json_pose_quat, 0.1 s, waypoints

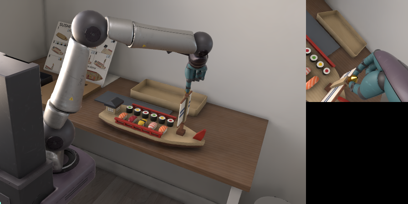R 483 -270 254, 0 0 -100, 96 30 0, 6, tips 16 31 124, 17 60 125, 6 45 63, -10 43 56, -22 42 51. Base. Camera -534 -589 721, 81 37 -46, 46 -88 10
{"arm": {"position": [0.483, -0.270, 0.254], "rotation": [0.000, -0.594, -0.805, -0.001], "gripper": 0.006, "thumb": [0.016, 0.031, 0.124], "index": [0.017, 0.060, 0.125], "middle": [0.006, 0.045, 0.063], "ring": [-0.010, 0.043, 0.056], "little": [-0.022, 0.042, 0.051]}, "base": [0.000, 0.000, 0.000]}

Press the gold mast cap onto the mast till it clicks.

{"arm": {"position": [0.483, -0.271, 0.252], "rotation": [0.000, -0.597, -0.802, -0.001], "gripper": 0.000, "thumb": [0.019, 0.056, 0.114], "index": [0.020, 0.036, 0.114], "middle": [0.006, 0.045, 0.064], "ring": [-0.011, 0.042, 0.056], "little": [-0.021, 0.041, 0.051]}}
